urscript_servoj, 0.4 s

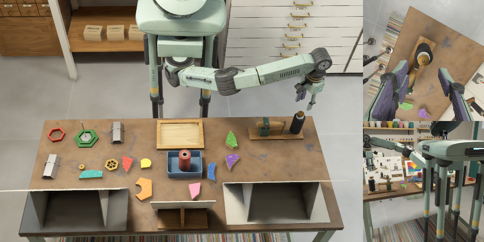R joints -35 122 -89 60 -62 106 160, 435 545 231, 0 0 -100, 87 49 0, 50. Torso joints 595. Base. Camera 1614 49 1551, -62 -2 -78, -4 100 1
servoj([-0.6046, 2.1261, -1.5617, 1.0515, -1.0814, 1.8455, 2.7870])
rq_move(148)
set_torso([0.595])
set_base([0.000, 0.000, 0.0000])

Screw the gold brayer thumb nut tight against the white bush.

halt
